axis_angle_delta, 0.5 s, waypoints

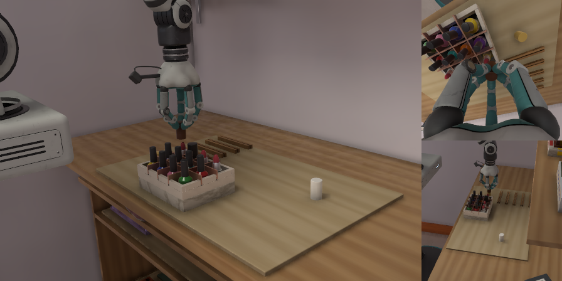R 497 116 1007, 0 1 -100, 96 27 0, 16, tips 0 -16 145, 14 -4 145, 10 13 146, -10 13 146, -16 -5 146. Base. Camera -30 -738 1270, 56 78 -30, 80 -60 -5

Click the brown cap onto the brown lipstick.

position: -0.2 -9.0 0.8; rotation: -0.05 -0.02 1.00 7.7; gripper: 2.1; thumb: 0.0 2.7 -2.0; index: -3.3 1.1 -2.8; middle: -2.5 -3.0 -3.3; ring: 2.4 -3.1 -3.2; little: 3.8 0.9 -3.3
base: 0.0 0.0 0.0
